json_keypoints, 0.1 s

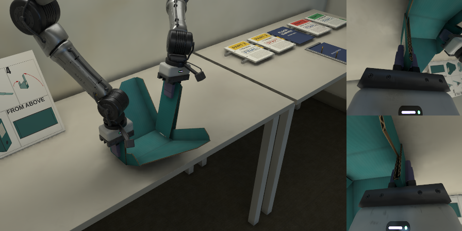R 37 -227 34, 0 0 -100, -18 -98 0, 9. L 76 -10 163, -4 -20 -98, -18 -96 20, 8. Base. Camera 745 -829 781, -52 65 -56, 78 63 0
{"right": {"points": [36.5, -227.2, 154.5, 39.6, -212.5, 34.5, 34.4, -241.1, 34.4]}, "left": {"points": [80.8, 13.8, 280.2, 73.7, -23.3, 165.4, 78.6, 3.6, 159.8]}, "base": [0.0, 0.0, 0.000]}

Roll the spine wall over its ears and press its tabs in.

{"right": {"points": [36.1, -227.0, 146.5, 38.1, -216.8, 26.6, 34.5, -236.8, 26.5]}, "left": {"points": [78.4, 0.2, 282.1, 73.5, -26.5, 164.7, 77.2, -6.6, 161.8]}}
